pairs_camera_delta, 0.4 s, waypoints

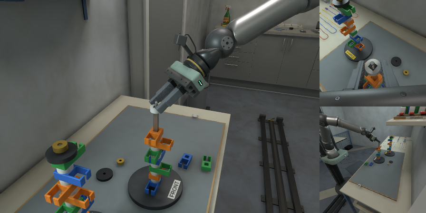R -5 -5 585, -72 70 -2, -43 -43 79, 29. Base. Camera 566, 2 -89 -46

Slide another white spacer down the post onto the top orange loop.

position x=+0 y=+17 z=+9 grip=-29 | base forward=+0 left=+0 turn_left=+0.0
